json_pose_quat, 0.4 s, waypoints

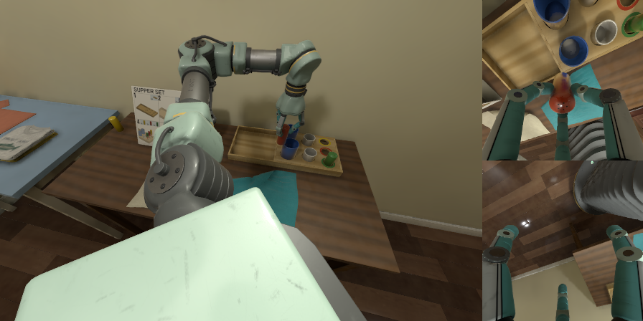R 391 -223 278, 0 0 -100, 0 100 0, 142, tips 0 -82 147, 71 41 147, -71 41 147. L 409 448 203, 0 0 -100, 83 -55 0, 31, tips 0 23 146, 21 -12 146, -21 -12 146. Base. Head 65 50. Camera 55 72 603, 27 59 -77, 91 -42 0
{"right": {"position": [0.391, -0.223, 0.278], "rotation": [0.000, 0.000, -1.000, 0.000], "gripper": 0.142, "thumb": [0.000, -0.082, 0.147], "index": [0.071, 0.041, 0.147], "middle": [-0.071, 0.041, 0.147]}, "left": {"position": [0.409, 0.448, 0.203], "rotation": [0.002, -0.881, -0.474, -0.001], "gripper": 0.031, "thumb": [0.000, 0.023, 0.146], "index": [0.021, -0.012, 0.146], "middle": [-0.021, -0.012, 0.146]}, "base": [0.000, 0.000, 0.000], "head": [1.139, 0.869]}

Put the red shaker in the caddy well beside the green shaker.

{"right": {"position": [0.393, -0.224, 0.277], "rotation": [0.001, 0.000, -1.000, 0.000]}, "left": {"position": [0.411, 0.447, 0.203], "rotation": [0.003, -0.881, -0.474, 0.000], "gripper": 0.017, "thumb": [0.000, 0.002, 0.135], "index": [-0.004, 0.004, 0.131], "middle": [0.003, 0.002, 0.131]}, "base": [0.085, -0.062, -0.048]}
